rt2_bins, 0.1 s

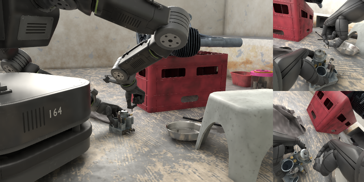R 447 -196 92, 0 0 -100, 100 -1 0, 0, tips 15 30 90, 16 46 91, 5 37 56, -8 34 51, -18 34 46. L 422 -154 36, -15 -73 -67, -98 21 -1, 64, tips 13 -5 105, 20 -81 105, 5 -81 105, -9 -36 47, -18 -35 43. Camera -521 -758 409, 85 48 -21, 49 -87 0

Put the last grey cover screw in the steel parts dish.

0 128 124 129 127 128 126 253 128 128 128 128 128 128 128 128 128 128 128 128 128 128 128 128 128 128 128 128 128 100 128 128 128 128 128 128 128 128 128 128 128 128 128 128 128
